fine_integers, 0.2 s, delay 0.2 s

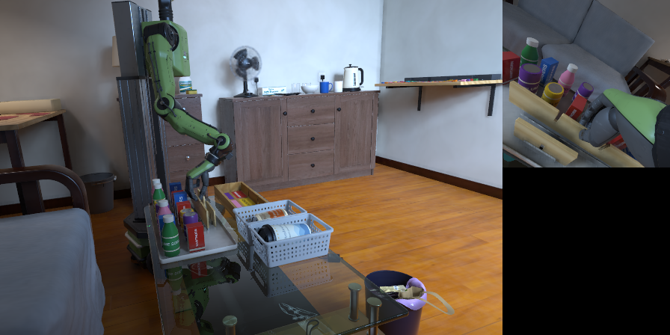R 284 -490 505, -4 -9 -100, -89 -46 8, 2, tips 15 39 124, 24 56 125, 6 56 125, -10 41 61. Base. Camera 645 -1642 903, -13 96 -24, 99 12 -4
28399,-49046,50549,25999,-15833,218,154,1510,3919,12403,2388,5582,12471,576,5563,12508,-979,4068,6112,0,0,0

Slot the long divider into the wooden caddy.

29419,-47395,56377,25977,-15291,1021,0,1616,5147,11978,2281,5059,12271,546,4972,12235,-978,4169,5724,0,0,0
